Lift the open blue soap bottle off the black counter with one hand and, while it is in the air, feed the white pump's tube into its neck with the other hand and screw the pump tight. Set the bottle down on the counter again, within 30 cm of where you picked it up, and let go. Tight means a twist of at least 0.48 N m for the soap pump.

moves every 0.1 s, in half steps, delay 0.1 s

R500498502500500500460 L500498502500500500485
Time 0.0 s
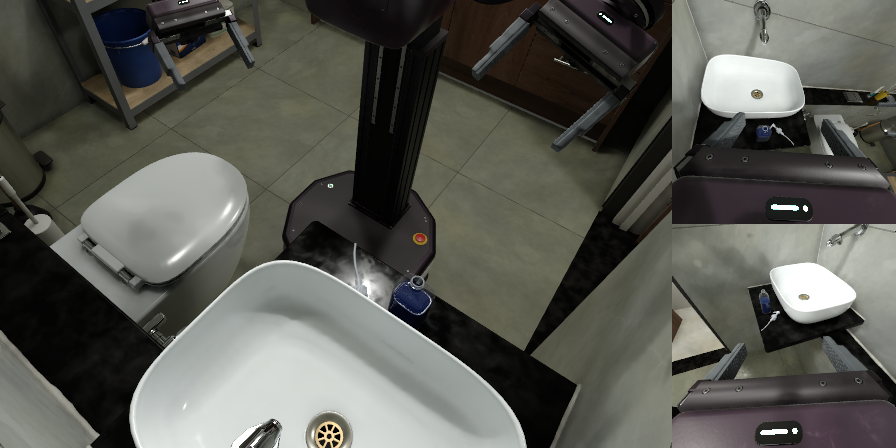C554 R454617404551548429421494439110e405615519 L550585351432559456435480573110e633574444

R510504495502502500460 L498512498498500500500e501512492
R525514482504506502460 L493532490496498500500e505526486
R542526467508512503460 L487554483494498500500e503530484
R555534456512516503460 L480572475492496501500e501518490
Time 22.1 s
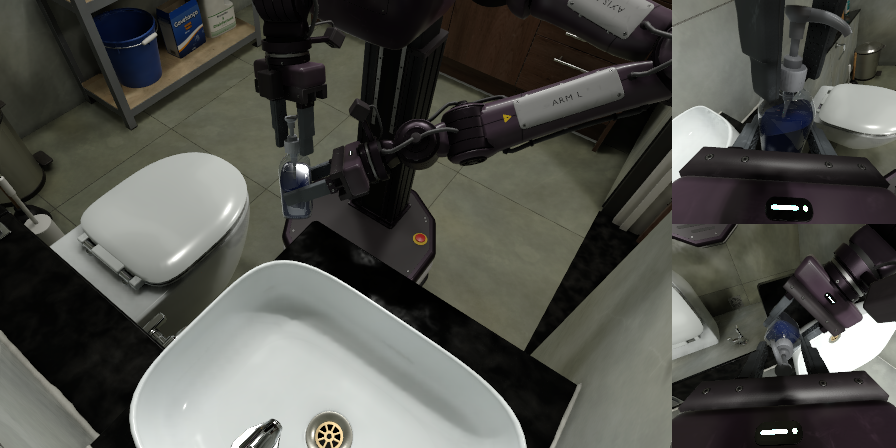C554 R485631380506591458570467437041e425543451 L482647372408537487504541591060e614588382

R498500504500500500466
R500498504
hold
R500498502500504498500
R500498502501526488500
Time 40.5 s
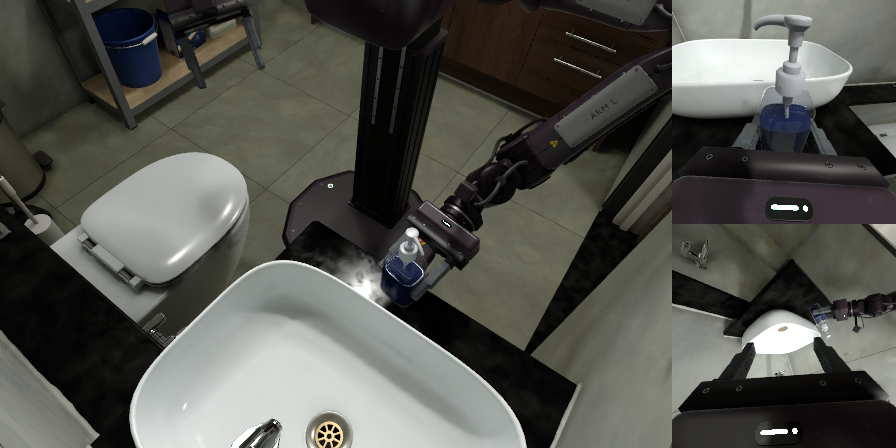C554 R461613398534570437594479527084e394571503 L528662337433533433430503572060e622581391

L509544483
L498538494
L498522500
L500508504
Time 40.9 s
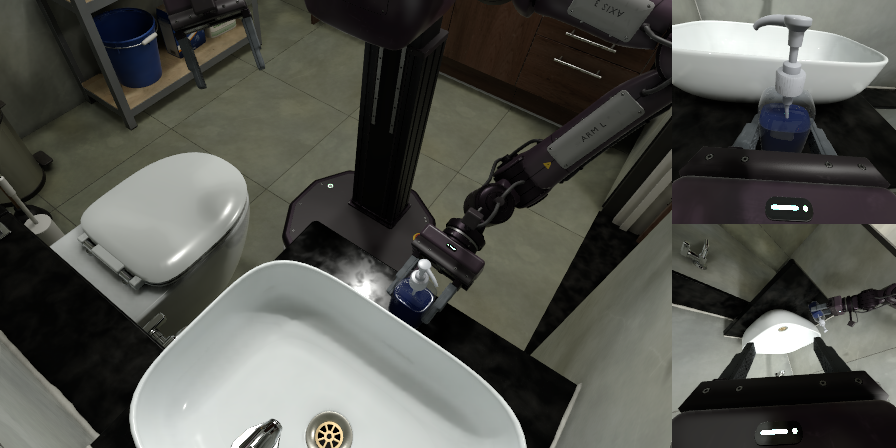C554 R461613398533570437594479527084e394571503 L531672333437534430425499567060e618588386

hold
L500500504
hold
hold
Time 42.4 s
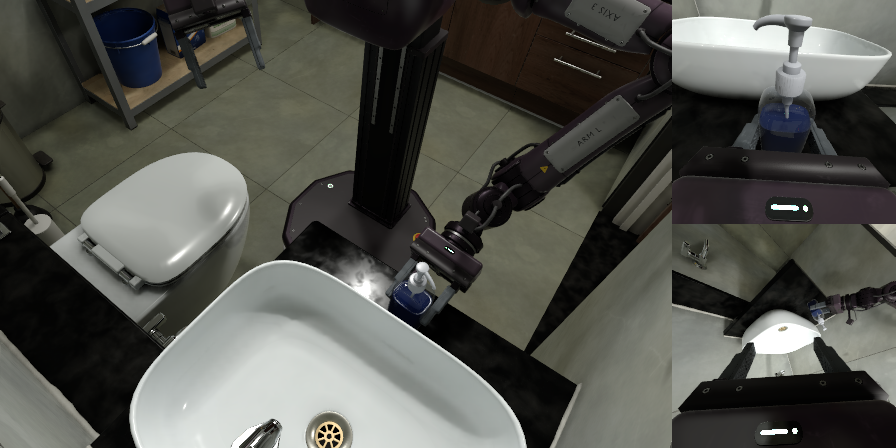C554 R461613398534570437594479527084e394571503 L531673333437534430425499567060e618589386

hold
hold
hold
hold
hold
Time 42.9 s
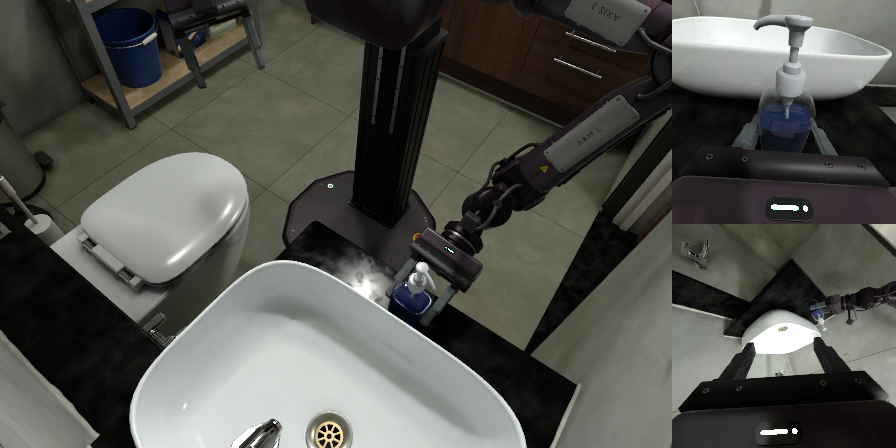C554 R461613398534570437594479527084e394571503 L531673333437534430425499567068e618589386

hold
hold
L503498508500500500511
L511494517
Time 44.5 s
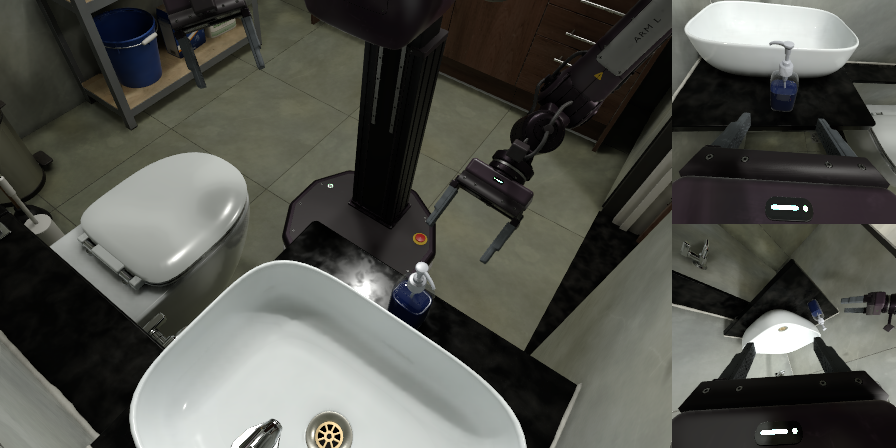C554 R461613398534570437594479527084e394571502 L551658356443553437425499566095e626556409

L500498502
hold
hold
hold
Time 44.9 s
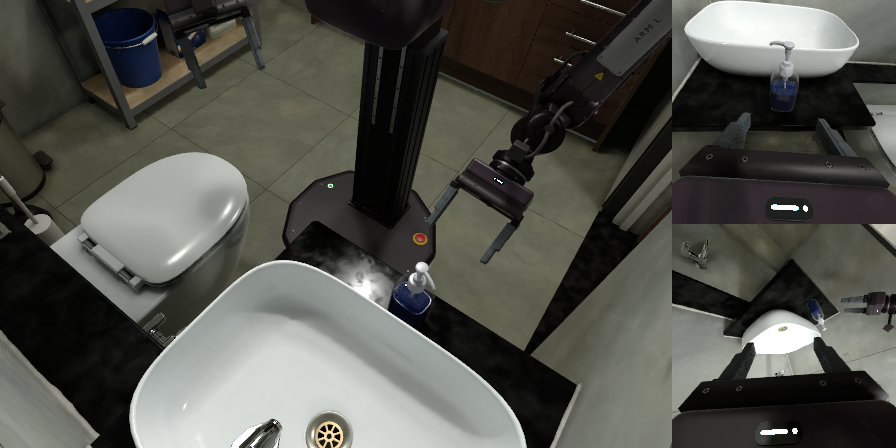C554 R461613398534570437594479527084e394571502 L551658356443553437425499567095e626556409

hold
hold
hold
hold
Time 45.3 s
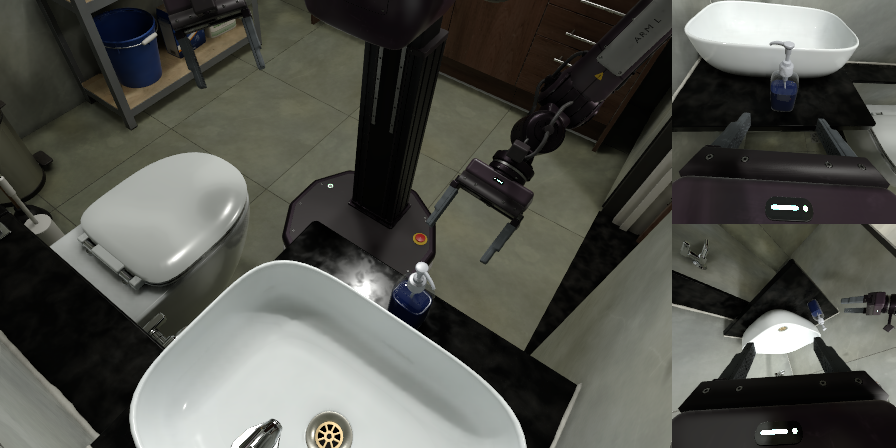C554 R461613398534570437594479527084e394571502 L551658356443553437425499567095e626556409

done
